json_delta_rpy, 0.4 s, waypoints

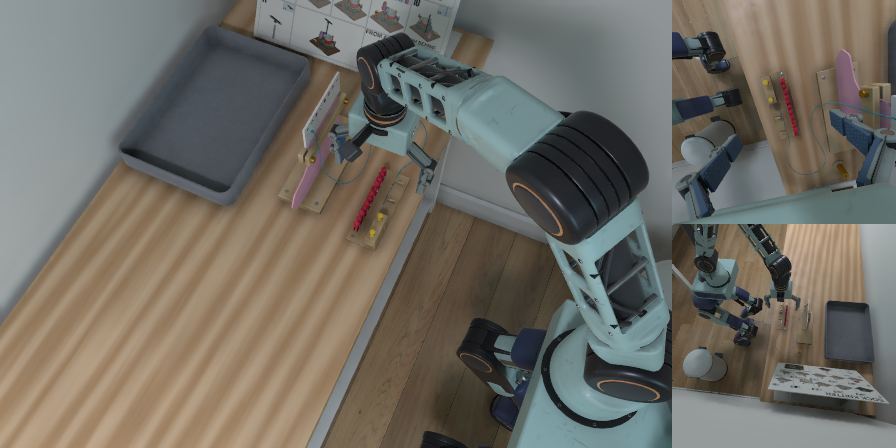R 457 -179 902, 0 0 -100, 100 2 0, 138. Base. Camera 262 346 1825, 22 -39 -89, -90 -44 -3

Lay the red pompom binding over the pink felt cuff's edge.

{"arm": {"position": {"x": 5.9, "y": 2.2, "z": -21.1}, "rotation": {"roll": 0.1, "pitch": -0.1, "yaw": 0.2}, "grip": 0.71}, "base": {"forward": 0.1, "left": -0.1, "turn_left": 0.0}}
